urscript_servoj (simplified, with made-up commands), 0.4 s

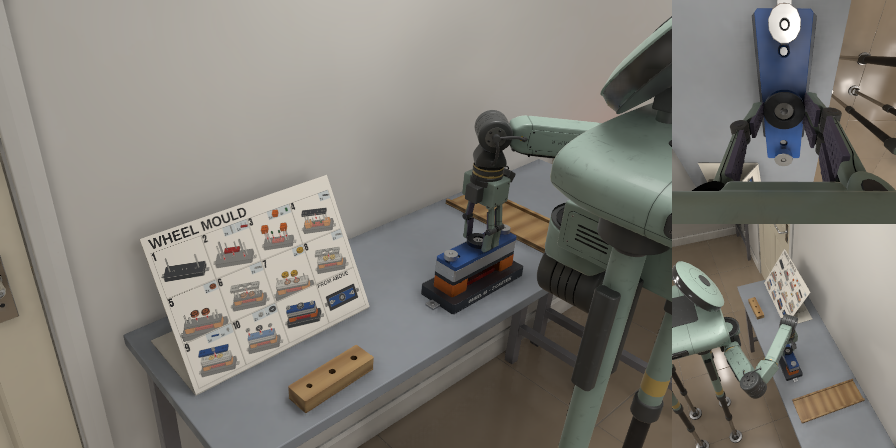R joints 90 104 -69 134 -66 95 138, 524 -102 131, 0 0 -100, -100 0 0, 50. Torso joints 617. Base. Camera -223 896 865, 67 -54 -50, -62 -78 0
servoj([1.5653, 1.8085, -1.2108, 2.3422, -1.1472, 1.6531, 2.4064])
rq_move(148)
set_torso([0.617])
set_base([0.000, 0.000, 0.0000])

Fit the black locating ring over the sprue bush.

servoj([1.5640, 1.8013, -1.2319, 2.3530, -1.1676, 1.6400, 2.4112])
rq_move(165)
